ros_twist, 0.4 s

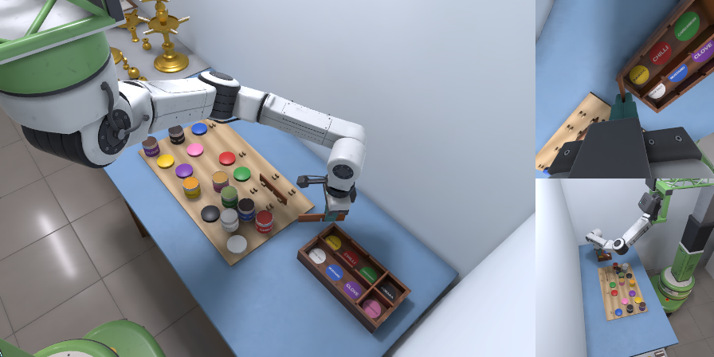R 770 -167 107, 0 0 -100, -60 -80 0, 4. Base. Camera 279 -462 935, 42 47 -78, 77 -64 3

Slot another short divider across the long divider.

twist: {linear: {x: -0.019, y: -0.141, z: 0.002}, angular: {x: 0.00, y: 0.01, z: 0.69}}
gripper: {position: 0.000}
cmd_vel: {linear: {x: 0.000, y: 0.000}, angular: {z: 0.000}}
